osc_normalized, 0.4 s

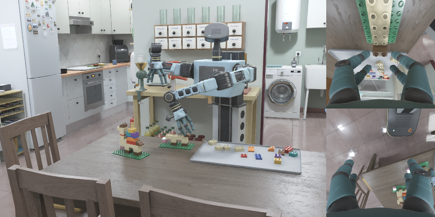R 292 -320 334, 0 0 -100, 0 100 0, 112, tips 19 -66 131, 19 66 131, -19 66 131, -19 -66 131. L 465 82 97, -17 45 -88, -92 -38 -2, 44, tips 18 30 131, 19 -30 131, -19 -30 131, -19 30 131. Camera 1879 1183 609, -72 -66 -21, -67 74 -2

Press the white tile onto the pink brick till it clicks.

[0.000, 0.000, 0.000, 0.000, 0.000, 0.000, -1.00, 0.000, 0.000, 0.000, 0.000, 0.000, 0.000, 0.000, 0.000, 0.000, 0.000, 0.000, 0.000, 0.007, -0.096, 0.172, -0.090, -0.052, 0.330, 0.21, 0.000, 0.000, 0.000, 0.000, 0.000, 0.000, 0.000, 0.000, 0.000, 0.000, 0.000, 0.000]
